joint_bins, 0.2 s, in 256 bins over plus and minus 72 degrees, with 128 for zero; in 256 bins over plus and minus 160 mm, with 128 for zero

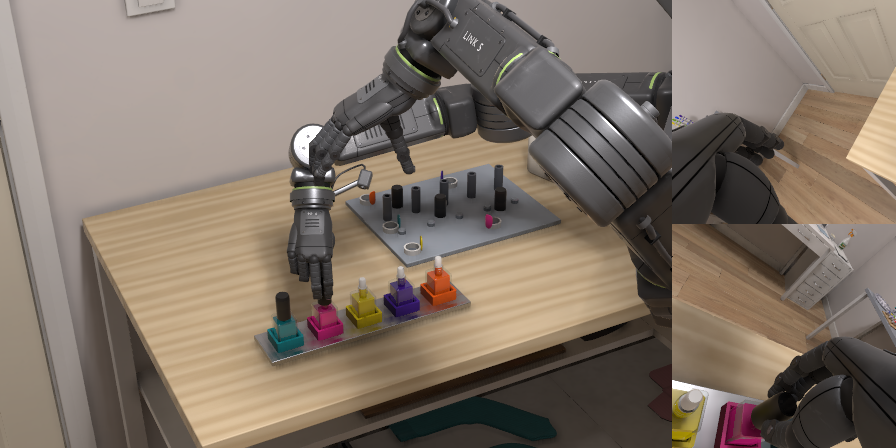R joints 82 9 -92 45 124 -74 -82, 585 4 86, 0 1 -100, -33 94 0, 14, tips 12 26 104, 21 53 105, 5 52 105, -8 34 49, -18 33 44. L joints 167 45 -132 117 105 -81 78, 433 217 412, 0 0 -100, -93 -38 0, 81, tips 13 10 103, 18 -89 104, 3 -90 105, -11 -90 102, -24 -88 86. Torso joints 686. Base. Camera 35 1256 993, 33 -80 -51, -93 -36 -4

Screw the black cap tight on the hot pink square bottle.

130 140 124 151 122 150 160 1 128 128 128 128 128 128 128 128 128 128 129 127 128 129 127 128 128 128 128 128 128 128 255 128 128 128 128 128 128 128 128 128 128 128 128 128 128 128 128 128 128 128
